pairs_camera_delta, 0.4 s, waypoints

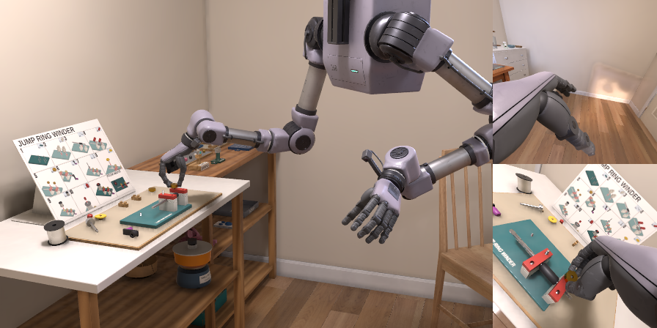R -239 62 1965, 3 97 23, -99 0 12, 17, tips 14 28 124, 22 61 125, 5 59 125, -12 41 57, -27 39 52. L 237 136 1337, -69 72 0, -7 -6 100, 96, tips 15 12 123, 26 -105 124, 5 -106 125, -16 -106 122, -40 -102 103. Base. Camera 619, -2 -97 -24

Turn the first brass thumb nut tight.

R: position x=-1 y=+0 z=-1 rotation rx=+1.7 ry=+50.7 rz=+12.1 grip=-14 thumb thumb_x=+4 thumb_y=+24 thumb_z=-9 index index_x=-1 index_y=-13 index_z=-4 middle middle_x=+0 middle_y=-11 middle_z=-6 ring ring_x=+0 ring_y=+1 ring_z=-1 little little_x=+0 little_y=+2 little_z=-2 | L: position x=+0 y=+0 z=-1 rotation rx=+0.0 ry=+0.1 rz=+0.0 | base forward=+1 left=+0 turn_left=+0.0
